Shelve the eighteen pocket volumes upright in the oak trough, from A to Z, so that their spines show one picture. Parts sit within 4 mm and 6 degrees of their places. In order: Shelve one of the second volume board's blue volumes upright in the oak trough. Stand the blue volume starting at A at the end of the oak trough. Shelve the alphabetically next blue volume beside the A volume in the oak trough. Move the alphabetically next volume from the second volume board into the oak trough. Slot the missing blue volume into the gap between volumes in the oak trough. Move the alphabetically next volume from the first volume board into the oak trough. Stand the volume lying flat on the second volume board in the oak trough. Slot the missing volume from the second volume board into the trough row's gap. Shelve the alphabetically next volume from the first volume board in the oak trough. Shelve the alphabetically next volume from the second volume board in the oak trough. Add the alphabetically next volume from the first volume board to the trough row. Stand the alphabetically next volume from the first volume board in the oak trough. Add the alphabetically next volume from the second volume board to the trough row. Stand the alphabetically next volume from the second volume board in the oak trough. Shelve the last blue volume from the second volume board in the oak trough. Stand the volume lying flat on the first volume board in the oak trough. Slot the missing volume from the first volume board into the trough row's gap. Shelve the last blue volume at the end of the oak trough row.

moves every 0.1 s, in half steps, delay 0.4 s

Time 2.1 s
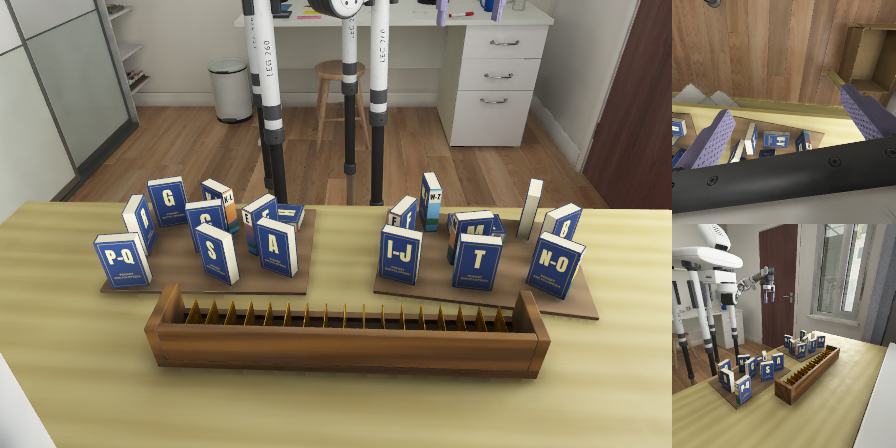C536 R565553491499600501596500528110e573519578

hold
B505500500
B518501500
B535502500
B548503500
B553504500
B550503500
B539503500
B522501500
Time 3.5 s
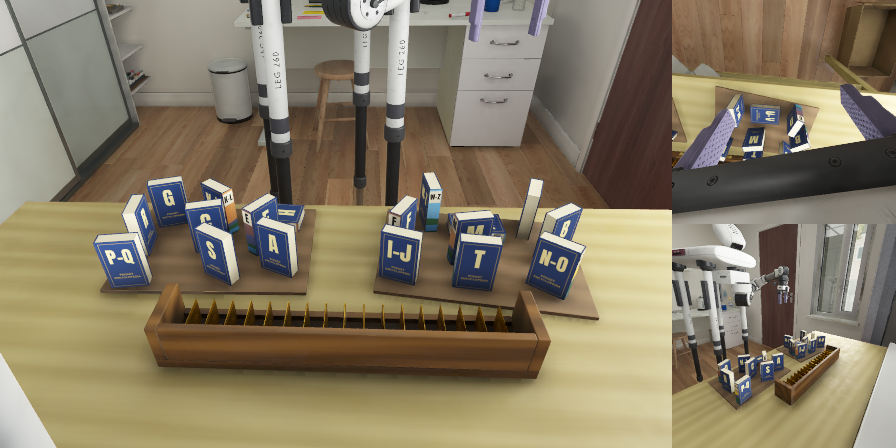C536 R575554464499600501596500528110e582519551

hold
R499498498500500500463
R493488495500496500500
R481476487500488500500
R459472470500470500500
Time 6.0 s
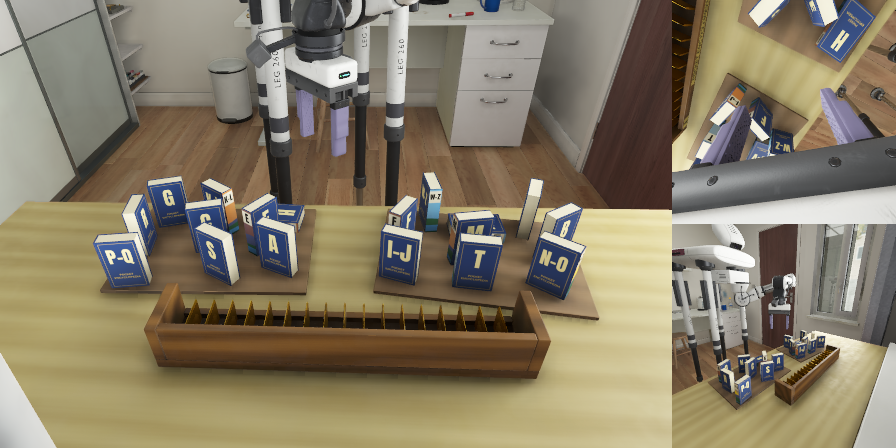C536 R491579406500600500436500577073e574512450

R479530481498484501500
R494512492
hold
R499500498500500500500
R500500500
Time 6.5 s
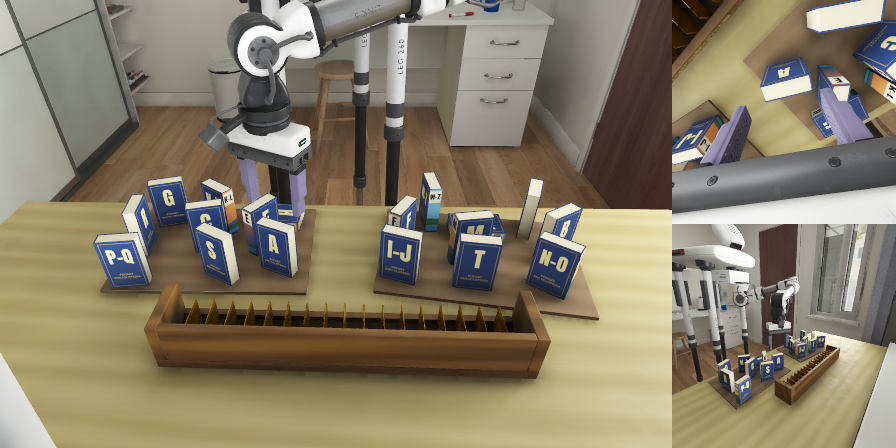C536 R475596394500600501412500547073e557518431

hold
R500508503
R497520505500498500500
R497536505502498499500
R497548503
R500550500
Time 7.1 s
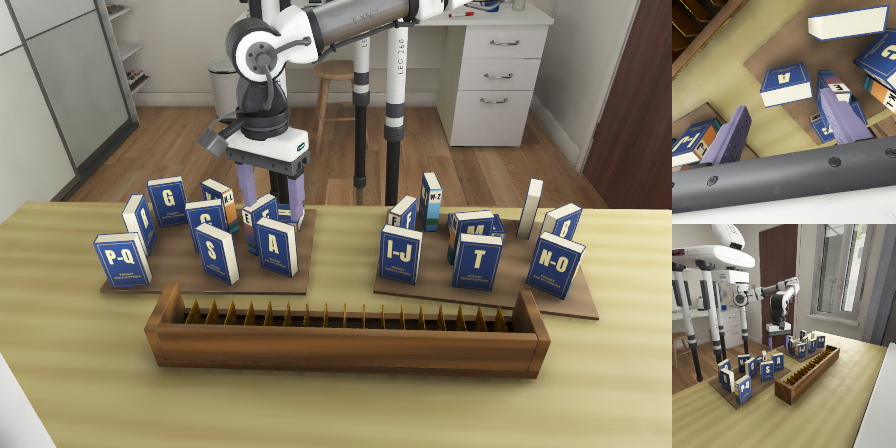C536 R475597394500600500411500546073e556519431

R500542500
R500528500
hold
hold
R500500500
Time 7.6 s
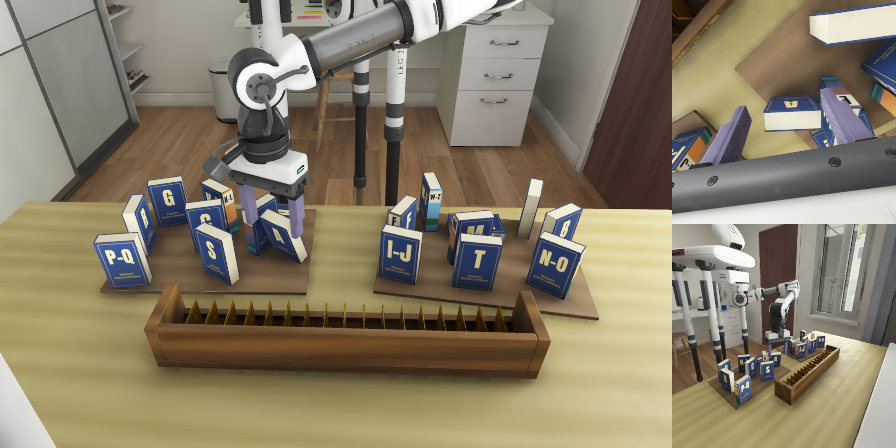C536 R474607394500600501411500545073e555523429

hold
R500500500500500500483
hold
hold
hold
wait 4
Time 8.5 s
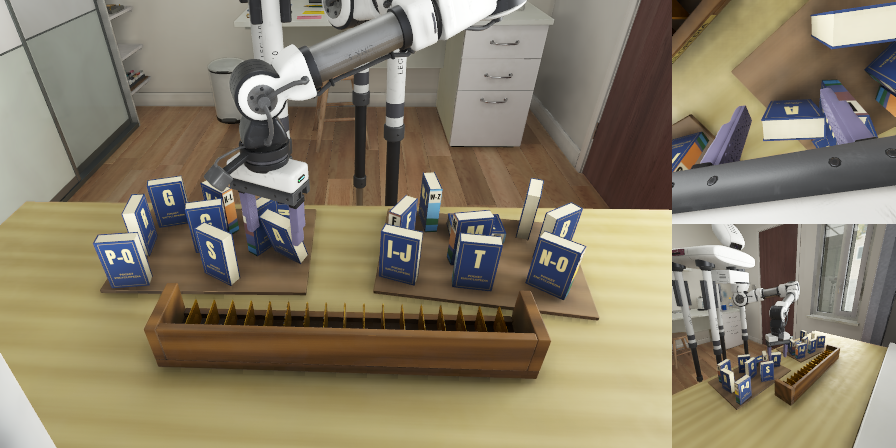C536 R474610395500600501411500545069e554525428

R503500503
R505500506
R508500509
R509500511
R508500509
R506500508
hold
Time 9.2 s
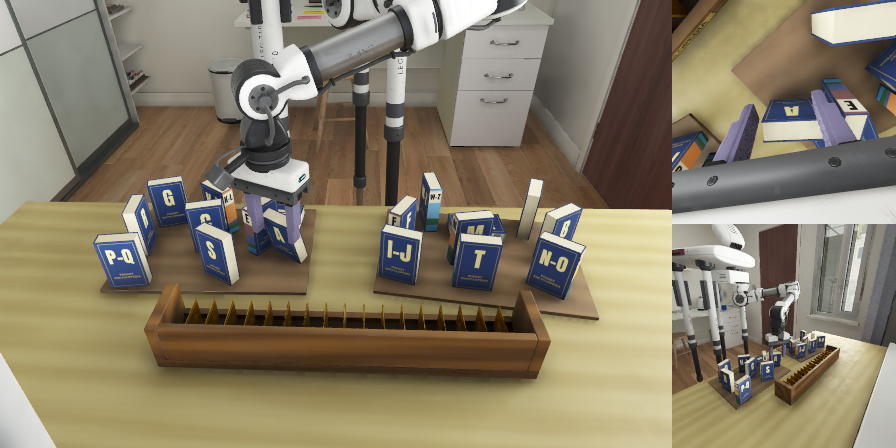C536 R475610395500600501411500545056e555525428

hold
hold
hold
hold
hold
